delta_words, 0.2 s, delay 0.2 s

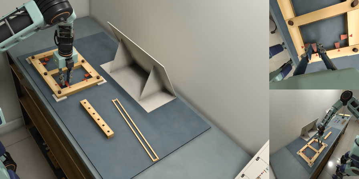R -249 931 1034, -8 99 9, 79 1 61, 20. Base. Camera 974, 7 68 73, 99 -10 0

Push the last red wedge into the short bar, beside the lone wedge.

R right 4 down 3 near 3 close 2
